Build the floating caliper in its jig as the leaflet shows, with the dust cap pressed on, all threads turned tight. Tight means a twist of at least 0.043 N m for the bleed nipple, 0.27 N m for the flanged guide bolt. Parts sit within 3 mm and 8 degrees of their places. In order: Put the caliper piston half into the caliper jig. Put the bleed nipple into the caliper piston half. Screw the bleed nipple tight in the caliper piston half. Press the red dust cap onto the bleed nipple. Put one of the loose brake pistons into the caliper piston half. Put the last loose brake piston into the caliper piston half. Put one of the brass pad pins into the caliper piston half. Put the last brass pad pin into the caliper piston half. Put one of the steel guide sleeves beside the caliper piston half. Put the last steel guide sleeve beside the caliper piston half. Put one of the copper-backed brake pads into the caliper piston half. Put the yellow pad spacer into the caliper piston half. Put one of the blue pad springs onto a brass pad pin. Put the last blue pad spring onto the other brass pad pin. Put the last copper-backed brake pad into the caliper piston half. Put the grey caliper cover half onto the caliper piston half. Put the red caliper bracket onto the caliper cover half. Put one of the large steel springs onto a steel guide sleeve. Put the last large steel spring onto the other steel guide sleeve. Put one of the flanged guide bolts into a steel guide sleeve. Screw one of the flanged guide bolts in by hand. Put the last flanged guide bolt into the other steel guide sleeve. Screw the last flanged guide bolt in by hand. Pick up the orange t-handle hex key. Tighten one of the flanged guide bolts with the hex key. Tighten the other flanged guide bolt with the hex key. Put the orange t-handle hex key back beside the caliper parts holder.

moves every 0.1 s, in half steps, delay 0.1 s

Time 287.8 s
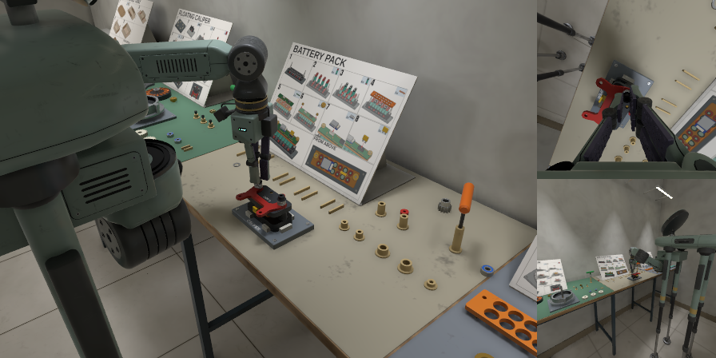C531 R486618449500600500544500590009e396563449

R500500500500504500500
R500500500500540500500
R500500500500586500500
R500500500500612500500e509568534
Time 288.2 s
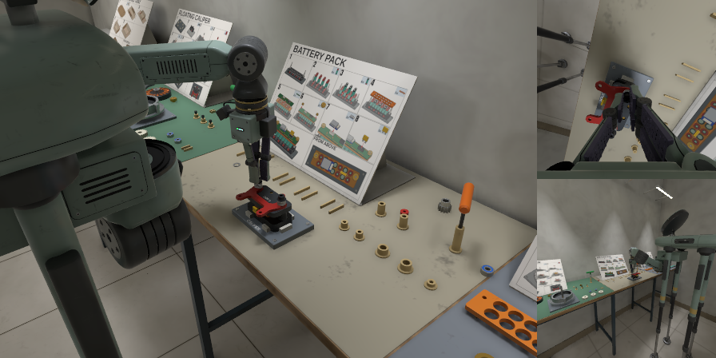C531 R486618449500600500562500579009e396564450

R500500500500618500500e509546523
R501500502498622501500e502520511
R501500502498618501500e502504503
R500500500500620500500e498494497
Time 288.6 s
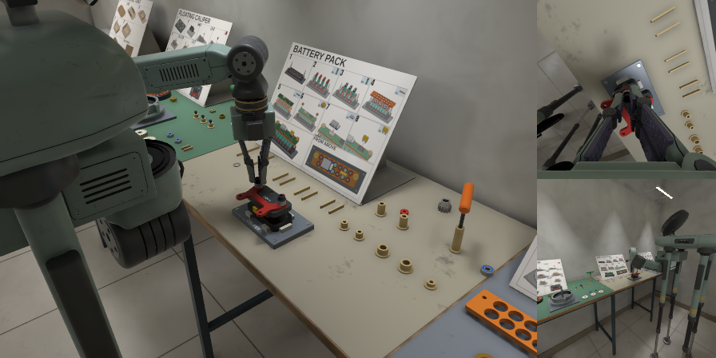C531 R486618449500600500600500504009e397573454

R500500500500622500500e496496498
R500500500500620500500e501504502
R501500502500620500500e501502502
R501500502500622500500e501504502
